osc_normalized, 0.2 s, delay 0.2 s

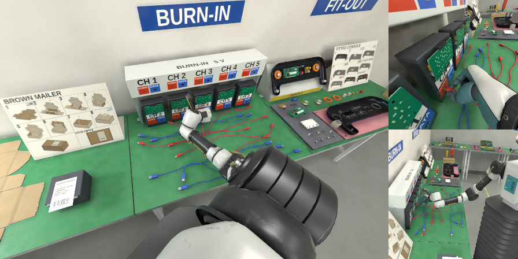R 459 -594 47, 59 -31 -75, -46 -89 0, 0, tips 15 37 125, 16 58 127, 6 45 62, -10 43 56, -22 42 51. Base. Head -49 49. Camera 50 -63 688, 42 -49 -76, -75 -66 1

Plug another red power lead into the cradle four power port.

[0.000, 0.000, 0.000, 0.000, 0.000, 0.000, 1.00, 0.000, 0.000, 0.000, 0.000, 0.000, 0.000, 0.000, 0.000, 0.000, 0.000, 0.000, 0.000, 0.000, 0.000, 0.000, 0.000, 0.000, 0.000, 0.000, 0.000]
